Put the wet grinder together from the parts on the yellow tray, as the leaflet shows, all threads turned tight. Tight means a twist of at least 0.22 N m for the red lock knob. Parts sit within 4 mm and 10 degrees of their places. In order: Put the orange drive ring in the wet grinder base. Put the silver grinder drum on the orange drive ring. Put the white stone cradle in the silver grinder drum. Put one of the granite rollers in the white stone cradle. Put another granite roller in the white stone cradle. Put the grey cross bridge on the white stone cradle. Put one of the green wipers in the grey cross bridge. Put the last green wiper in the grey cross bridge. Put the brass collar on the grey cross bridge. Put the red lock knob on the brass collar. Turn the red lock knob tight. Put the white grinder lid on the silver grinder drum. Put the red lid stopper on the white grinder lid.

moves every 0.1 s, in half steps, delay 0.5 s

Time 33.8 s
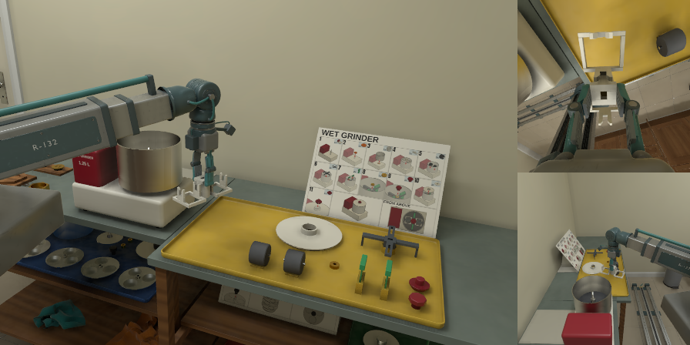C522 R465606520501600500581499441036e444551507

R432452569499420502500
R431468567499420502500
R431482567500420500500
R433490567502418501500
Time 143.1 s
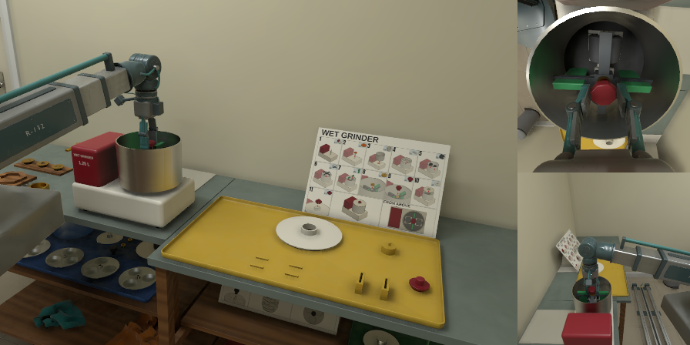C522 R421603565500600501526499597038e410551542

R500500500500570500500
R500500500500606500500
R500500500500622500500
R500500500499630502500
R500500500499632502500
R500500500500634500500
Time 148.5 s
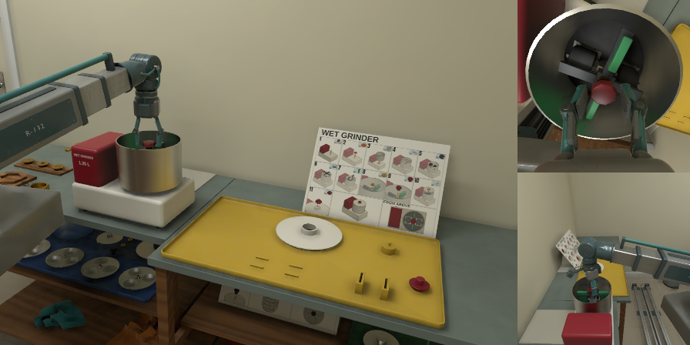C522 R421603564500600500596500529050e410551543

R500500500501460498500
R500500500500482500500
hold
hold
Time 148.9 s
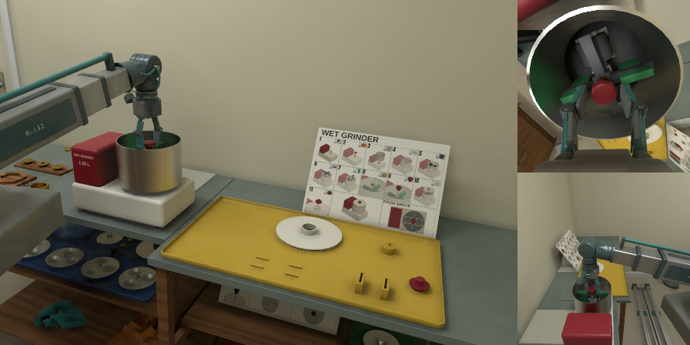C522 R421603564500600500549500587050e410551543

R500500500500500500460
R498500499500500500460
R500500500500500500460
R500500500500500500460
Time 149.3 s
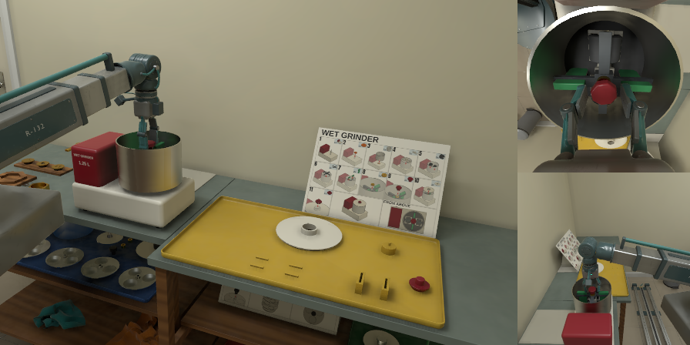C522 R421603564500600500526500597050e410551543

R500500500500502500490
R500500500500502500490
R500500500500500500490
hold
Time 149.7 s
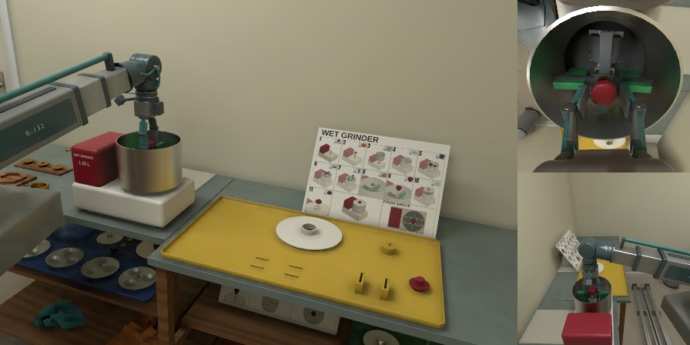C522 R421603565500600500525500597039e410551543

hold
hold
hold
hold
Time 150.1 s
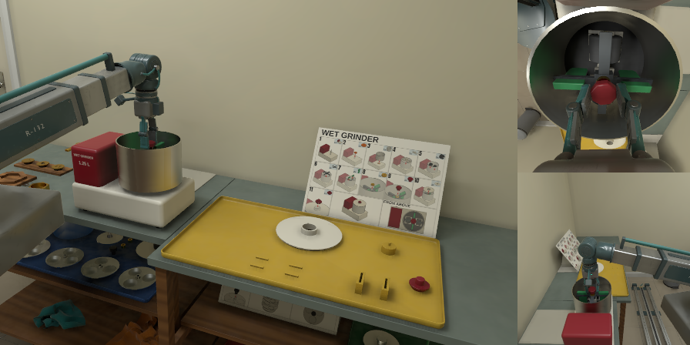C522 R421603565500600500526500597038e410551543

hold
R500500500500534500500
R500500500500570500500
R500500500500604500500
R500500500500622500500
R500500500500630500500
R500500500500634500500
R500500500500634500500
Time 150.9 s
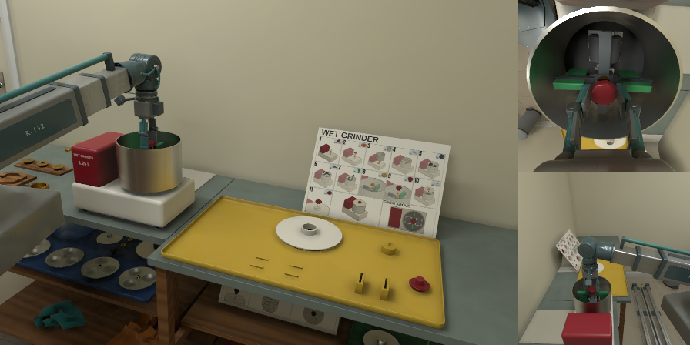C522 R421603565500600500536500593038e410551543

R500500500500634500500
R500500500500634500500
R500500500500634500500
R500500500500634500500
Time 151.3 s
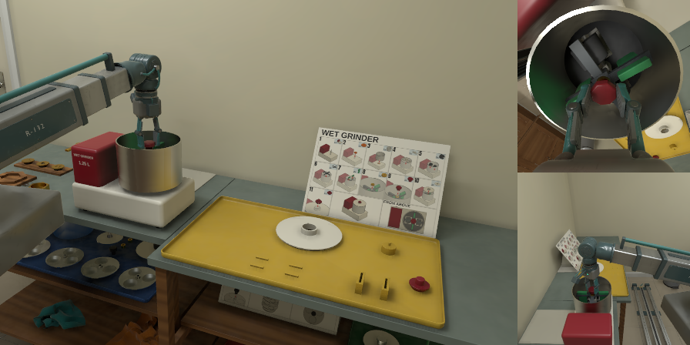C522 R421603565500600500589500546038e410551543

R500500500500634500500
R500500500500636500500
R500500500500636500500
R500500500500634500500
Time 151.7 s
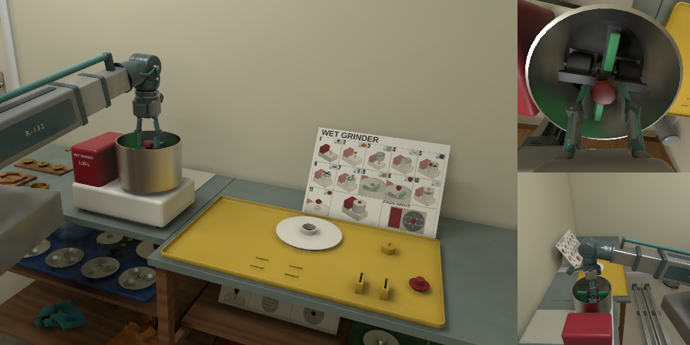C522 R421603565500600500594500467038e410551543

R500500500500634500500
R500500500500634500500
R501500498500634500500
R501500498500634500500
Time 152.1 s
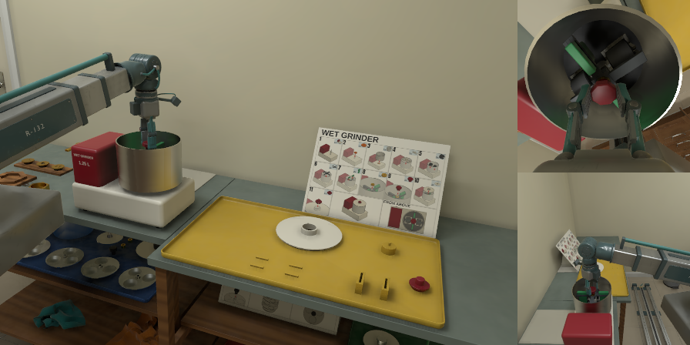C522 R421603565500600500540500408038e410551543

R501498498500634500500
R501498498500634500500
R501498498500632500500
R501498498500620500500
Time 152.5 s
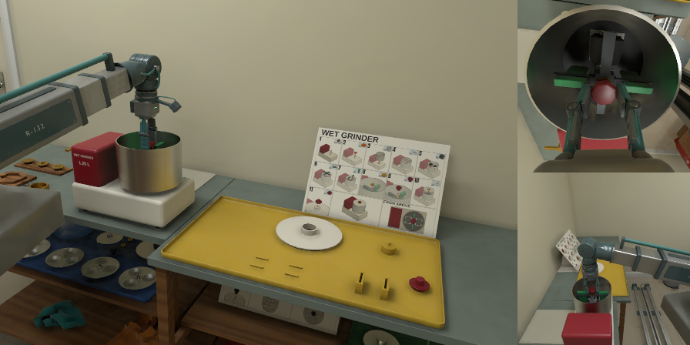C522 R421603565500600500460500408038e410551543

R501498498500600500500
R501498498500568500500
R501498498500540500512
R501498498500518500500
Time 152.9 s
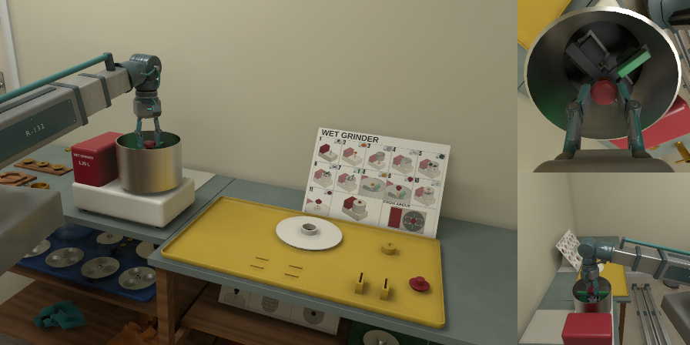C522 R421603565500600500406500466038e410551543

hold
hold
R499500502500494500500
R500500500500466500500
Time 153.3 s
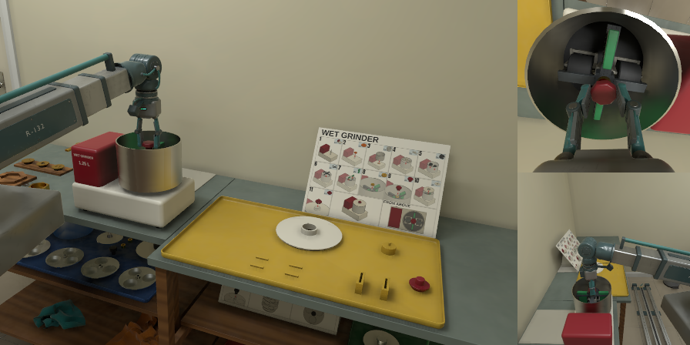C522 R421603565500600500402500518038e410551543

R500500500500432500500
R500500500500398500500
R500500500500380500500
R500500500500370500500
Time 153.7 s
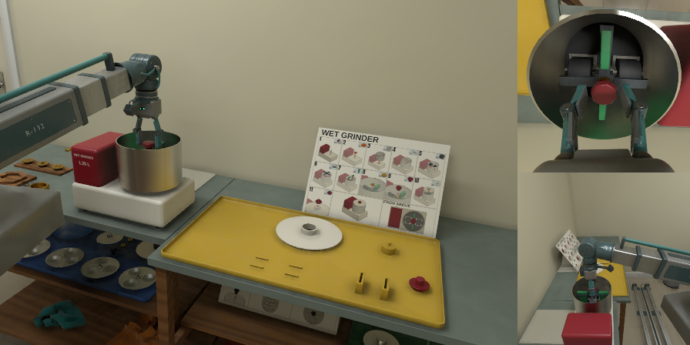C522 R421603564500600500403500526050e410551543

R500500500500366500500
R500500500500366500500
R500500500500366500500
R500500500500366500500
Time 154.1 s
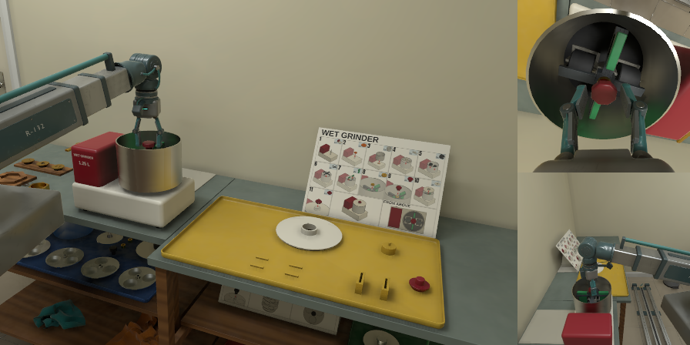C522 R421603564500600500400500492050e410551543

R500500500500366500500
R500500500500366500500
R500500500500366500500
R500500500500366500500
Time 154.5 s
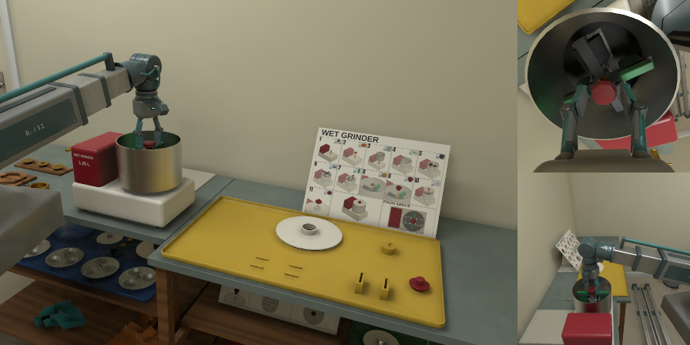C522 R421603564500600500444500417050e410551543

R500500500500366500500
R500500500500366500500
R500500500500366500500
R500500500500366500500
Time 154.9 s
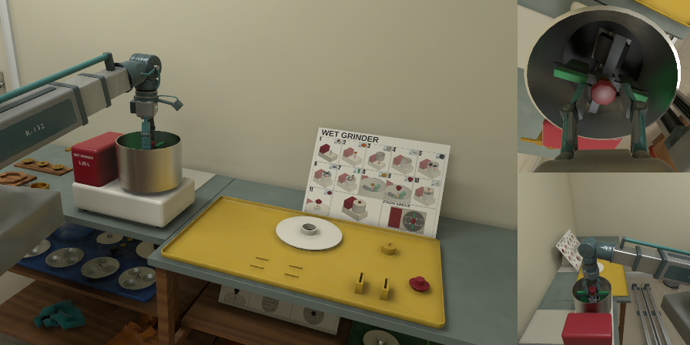C522 R421603564500600500523500403050e410551543

R500500500500366500500
R500500500500366500500
R500500500500366500500
R500500500500366500500
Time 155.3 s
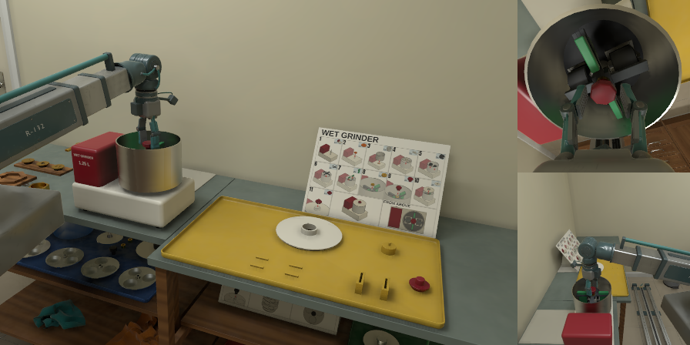C522 R421603564500600500586500450050e410551543

R500500500500368500500
R500500500501382498500
R500500500501400498500
R500500500500432500500
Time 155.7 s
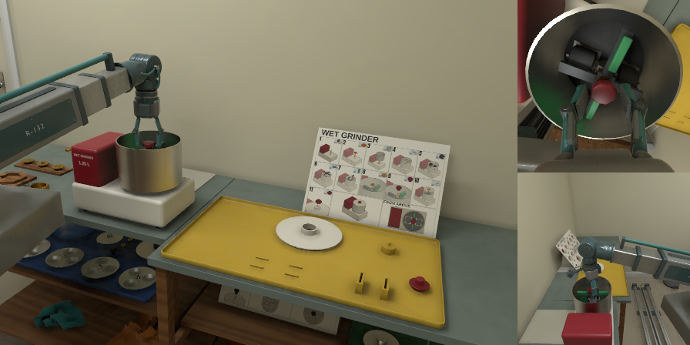C522 R421603564500600500596500529050e410551543

R500500500500460500500
hold
R500500500500494500500
hold
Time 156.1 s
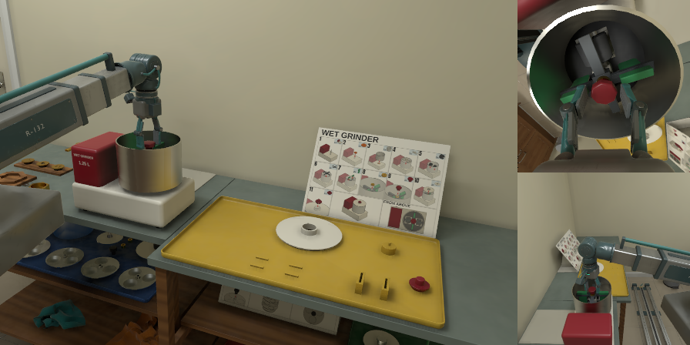C522 R421603564500600500549500587050e410551542

R499500502500500500460
R500500500500500500460
R500500500500500500460
hold
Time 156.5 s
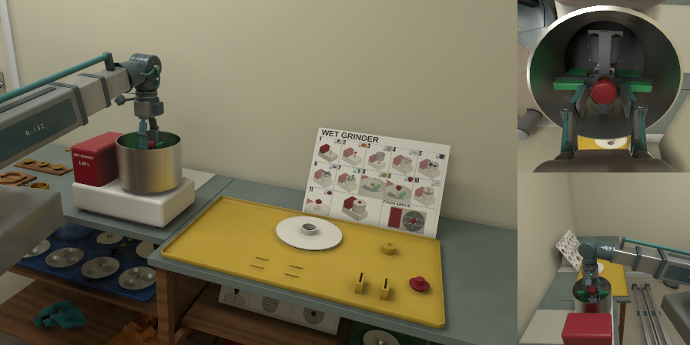C522 R421603564500600500526500596050e410551542

R500500500500500500460
R498500499500500500490
R498500499500500500490
R498500499500500500490
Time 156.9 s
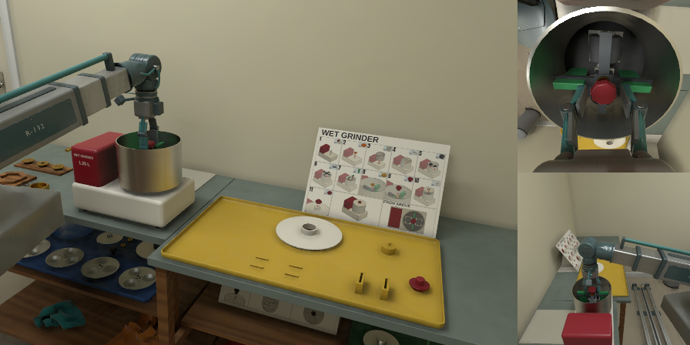C522 R421603565500600500526500597045e410551543

hold
hold
hold
hold
R498500499500532500500
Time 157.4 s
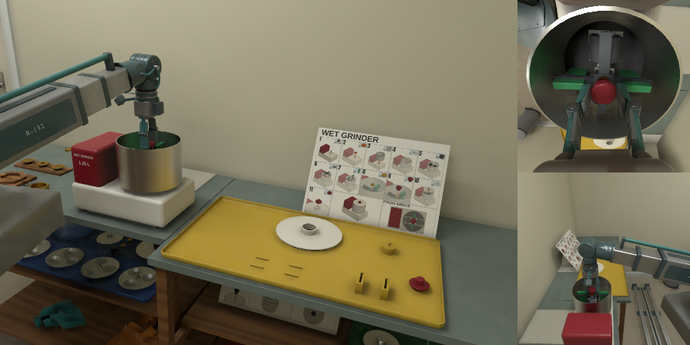C522 R421603565500600500526500597038e410551543

R498500499500568500500
R498500499500600500500
R500500500500616500500
R500500500500624500500
R500500500500628500500
R500500500500628500500
R500500500500628500500
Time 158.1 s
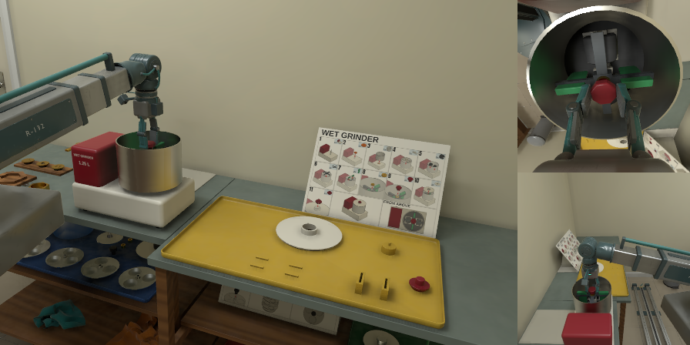C522 R421603565500600500555500583038e410551543

R500500500500628500500
R500500500500628500500
R500500500502628501500
R500500500502628501500
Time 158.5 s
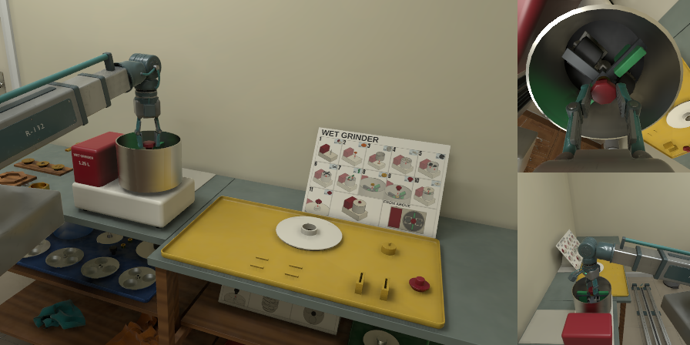C522 R421603564500600500595500531038e410551543

R500500500500628500500
R500500500500628500500
R500500500500628500500
R500500500500628500500
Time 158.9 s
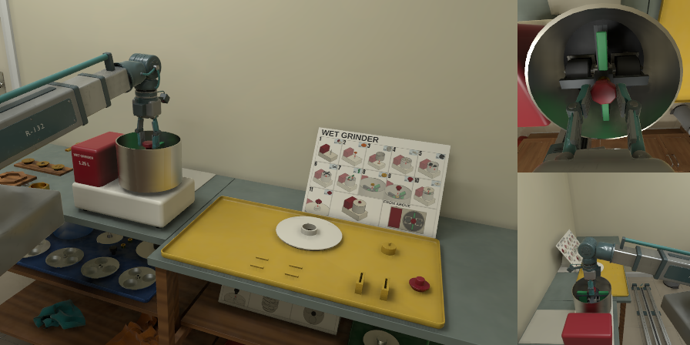C522 R421603564500600500585500447038e410551543

R500500500500628500500
R501500498500628500500
R501500498500628500500
R501500498500626500500
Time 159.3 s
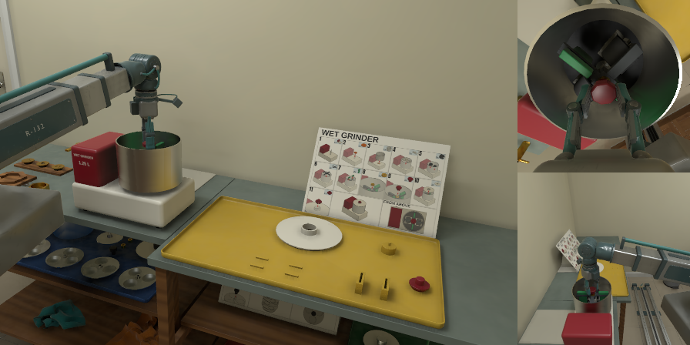C522 R420603565500600500523500403038e409551543

R501500498500614500500
R501500498500594500500
R501498498500562500500
hold
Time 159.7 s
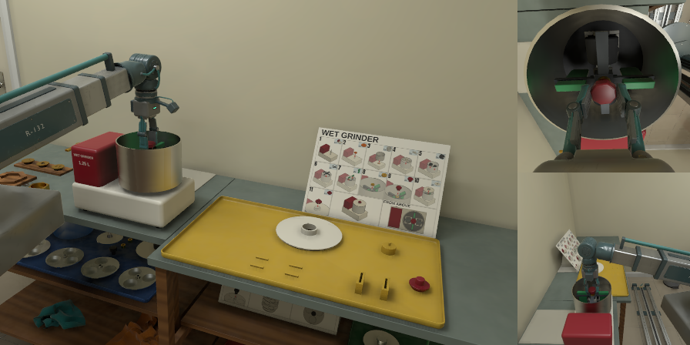C522 R421603565500600500448500414038e410551543

hold
hold
hold
R501498498500504500518
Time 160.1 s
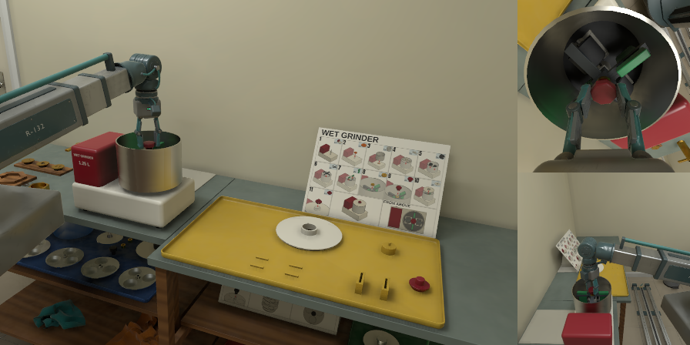C522 R421603565500600500410500457038e410551543

hold
hold
hold
hold
hold
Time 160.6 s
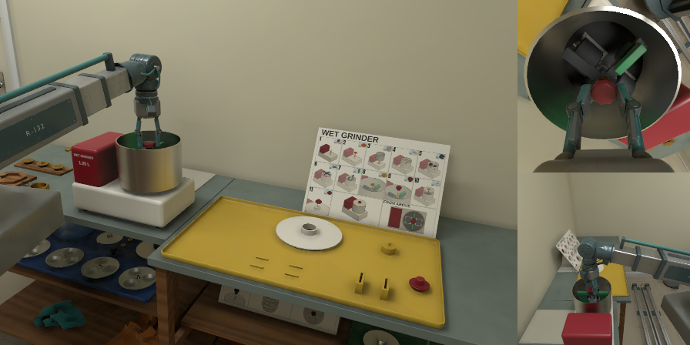C522 R421603565500600500408500460038e410551543

hold
hold
R500488500
R503470499500500500514
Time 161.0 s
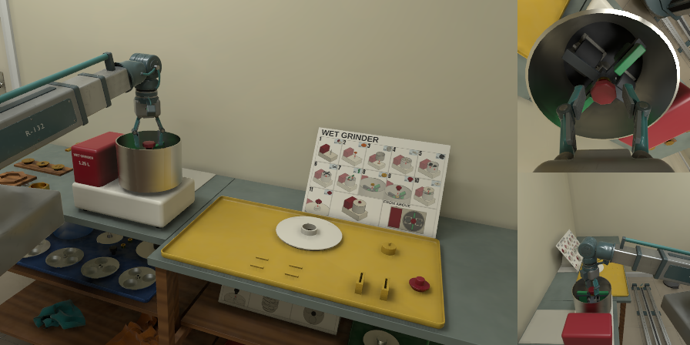C522 R421603564500600500408500462056e410551543

R520446496500496500500
R547436490500492500500
R590452480500488500500
R624478472500482500500
R647504466500480500500
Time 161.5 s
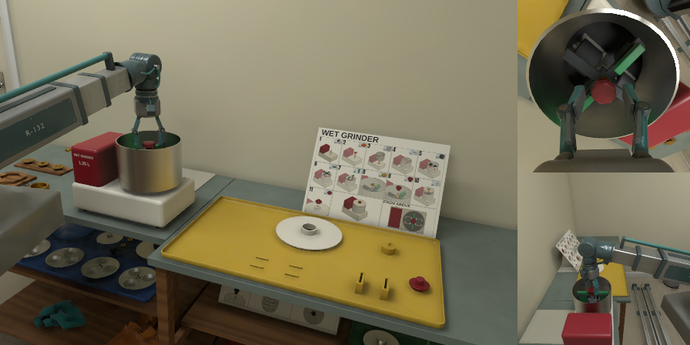C522 R421601564500600500408500462056e410550543

R653518466501478498500
R654528464501478498500
R651534465499478497500
R651540465498478499500
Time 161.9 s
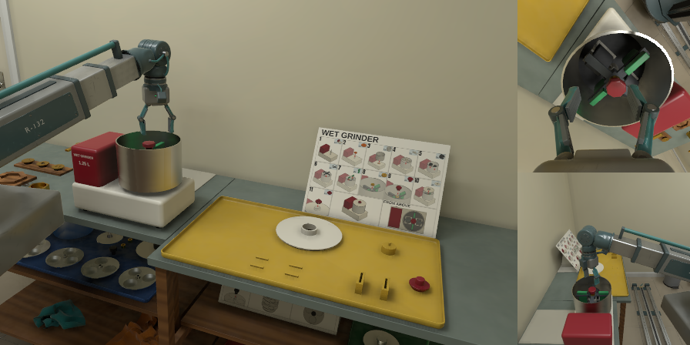C522 R431593562500600500410500457070e416543542

R649544467499478497500
R647550466501478498500
R645552465501478498500
R644556467500478500500
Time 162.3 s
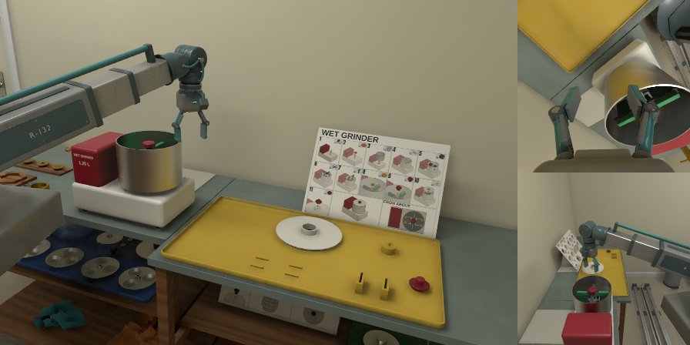C522 R461597555500600501417500444070e445545537

R644558467500480500500
R644560467501480498500
R642560467499480497500
R640562468499480497500
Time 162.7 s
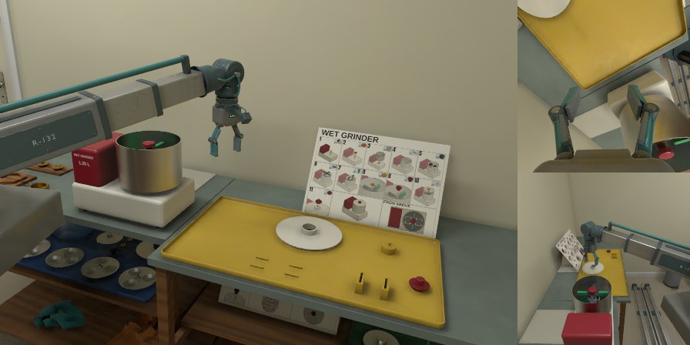C522 R487605549500600500426500433070e469552533

R639568470498480499500
R633578470500480500500
R624588472501482498500
R598596476501486498500
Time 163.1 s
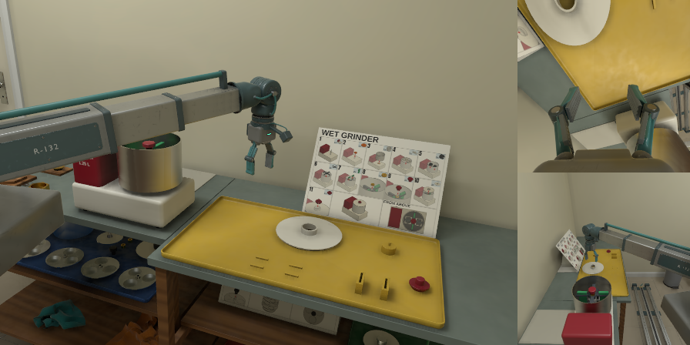C522 R513615543500600501435500424070e492561529

R570598482501490498500
R538582491
R518558497
R504530499
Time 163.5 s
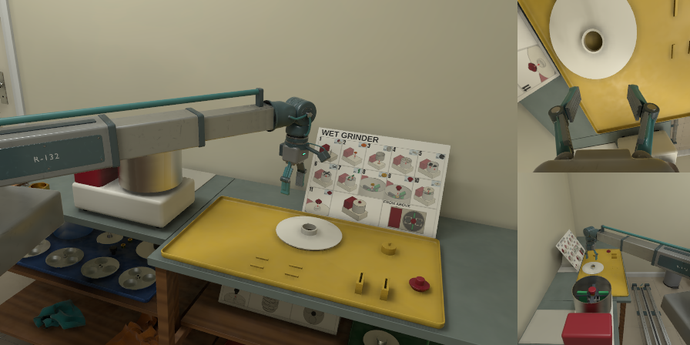C522 R536629538500600500444500417070e515572526

hold
R500502500
hold
hold
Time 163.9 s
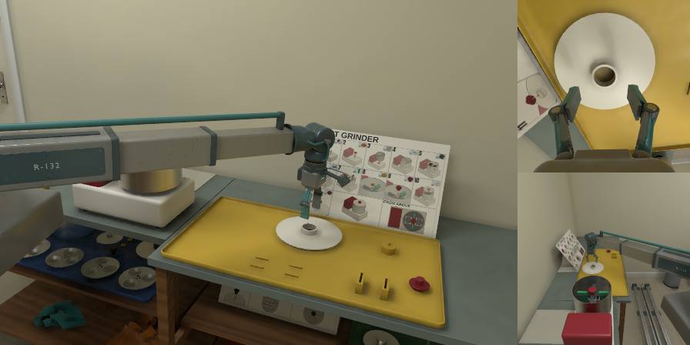C522 R546643536500600500448500414070e523584524

R500508500
R499520497
R499538497
R499550497497500501500
R499548497
R500534500
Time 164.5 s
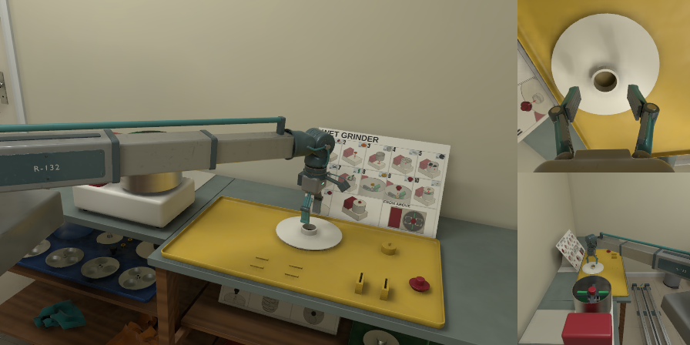C522 R546645536500600500448501414070e524587524

R500520500
R500508500
hold
R500500500500500500460
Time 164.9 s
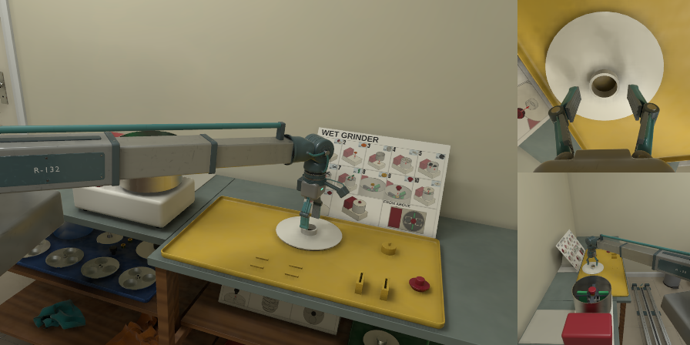C522 R546651535500600500448500414070e524592524

R500500500500500500460
R500500500500500500460
hold
R500500500500500500460
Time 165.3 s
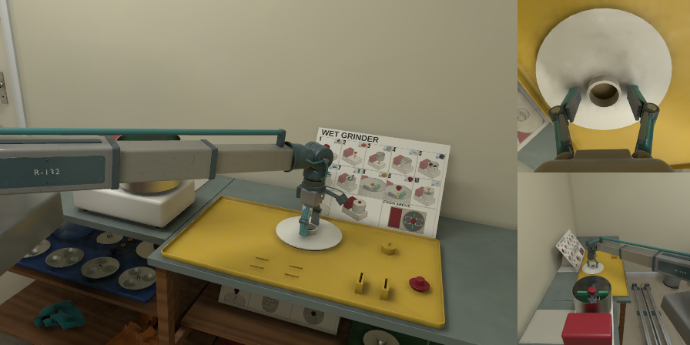C522 R546656535500600499448499414070e524596524

R500500500500500500460
R500500500502500501490
R500500500502500501490
R500500500500500500490
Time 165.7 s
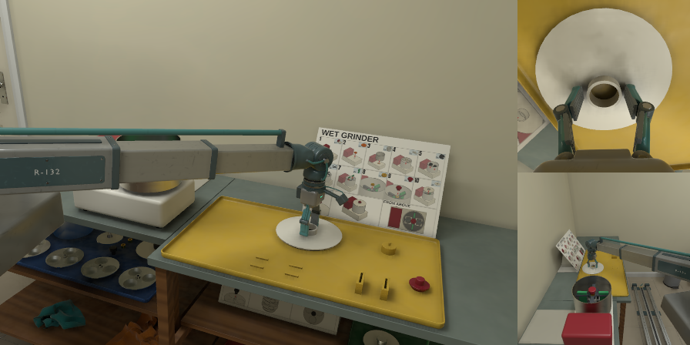C522 R546656535500600499448499414050e524596524

hold
hold
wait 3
R500486500
R498470499
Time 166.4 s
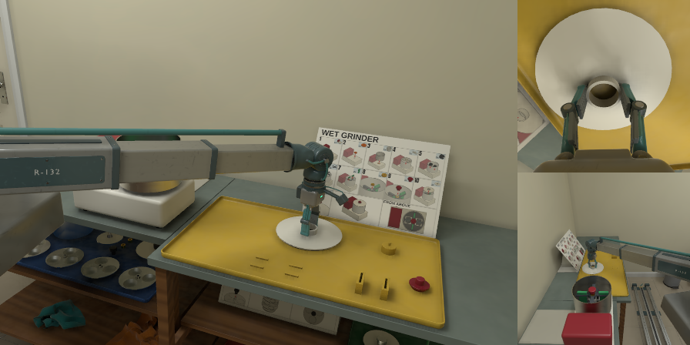C522 R546656535500600499448499414049e524596524

R493438502
R482412503500498500500
R462388509
R441376513500496500500
R419376519
R405382523500496500500
R394392524500496500500
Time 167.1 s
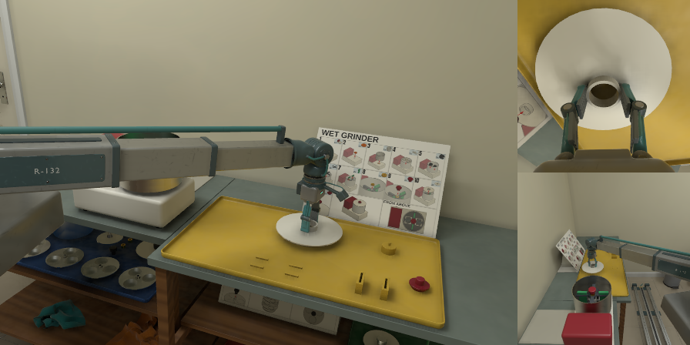C522 R545649535500600499448499414049e523588524

R390400524502494501500
R385406527
R380412530500494500500
R375418530500494500500
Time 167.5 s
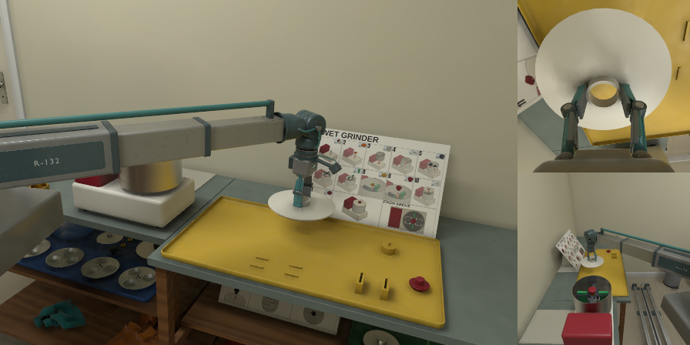C522 R534628538500600499450500413049e511569526

R371426531499494502500
R367432530499494502500
R365440531499494502500
R360448532500494500500
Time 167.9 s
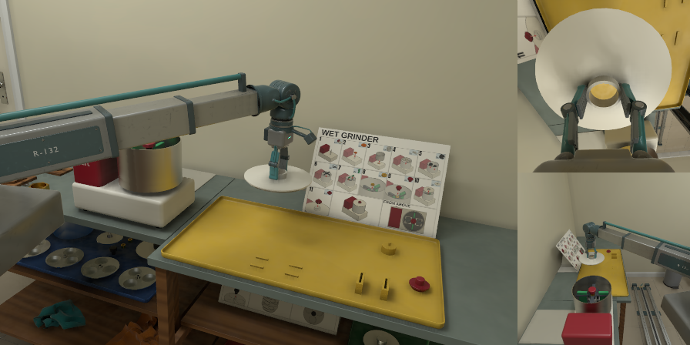C522 R515610543500600500453500412049e491554529

R358454533502494501500
R355462535502494501500
R355470535501494503500
R353478534499494502500
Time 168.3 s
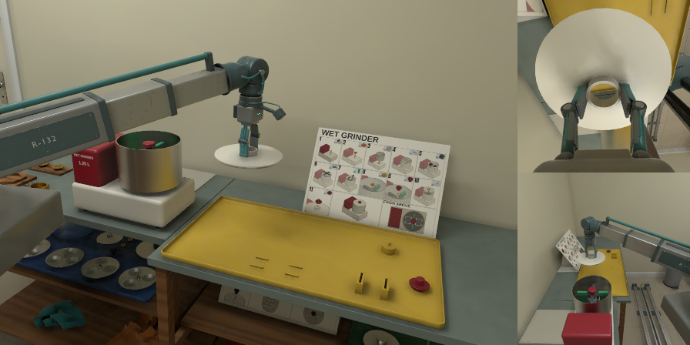C522 R492597548500600500456500410049e470544533

R353484534499494502500
R351490535500492500500
R355496535
R367504532502494501500
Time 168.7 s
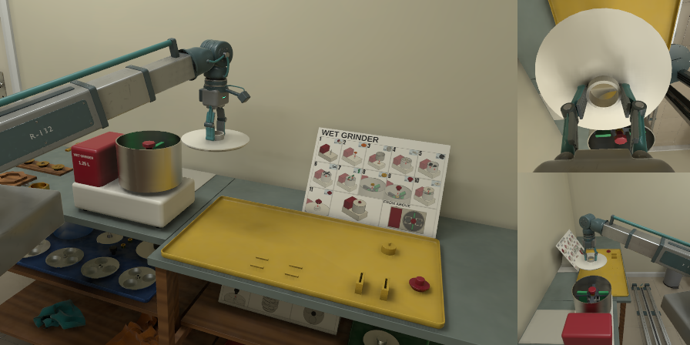C522 R470589553501600500459500409049e452539536

R387510528501494503500
R425520519
R461524511
R487520502
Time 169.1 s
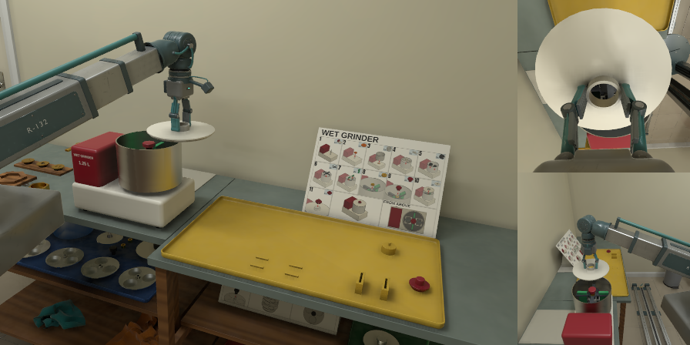C522 R440586560501600500463500407049e423537541

hold
hold
hold
R502510501498500499500
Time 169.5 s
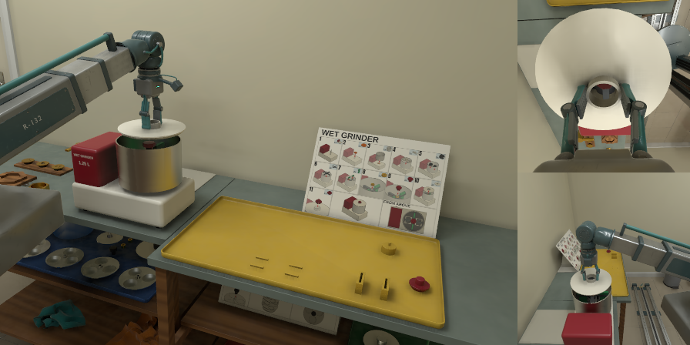C522 R422588565500600500466500406049e410539543

R502518501
R500526500498502499500
R500526500
R500524500
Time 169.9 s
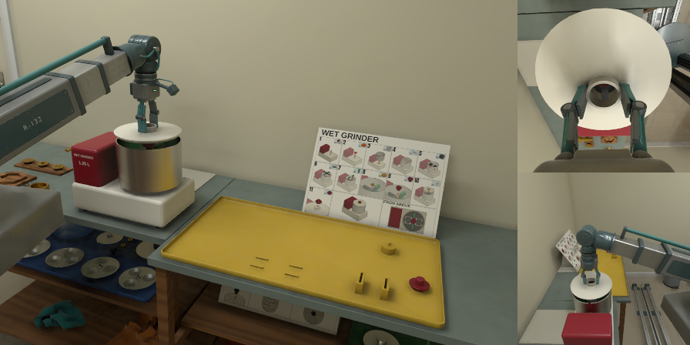C522 R421590565500600500466500406049e410541543

R500520500
hold
hold
hold
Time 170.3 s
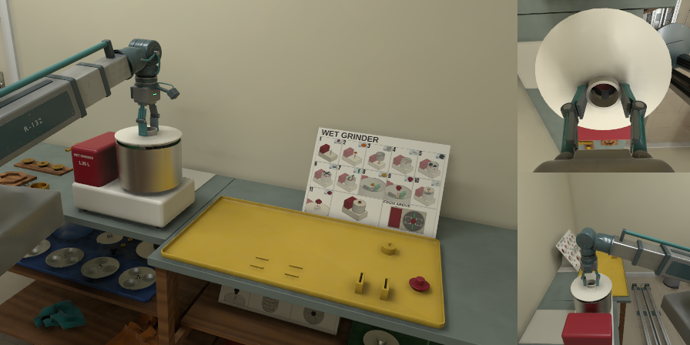C522 R421594565500600499465499406049e410544543

R500502500500500500521
hold
hold
hold
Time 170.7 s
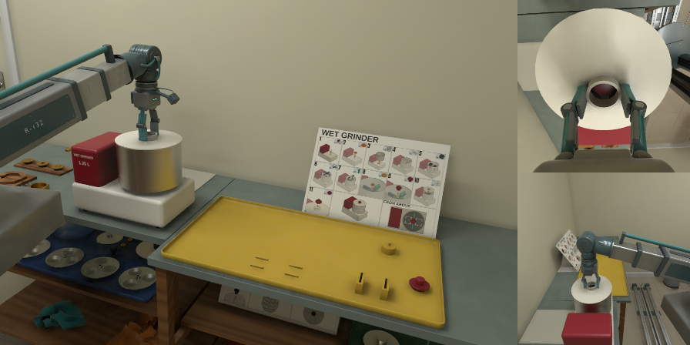C522 R421597565500600499465499406049e410546543

hold
hold
hold
hold
R500486500
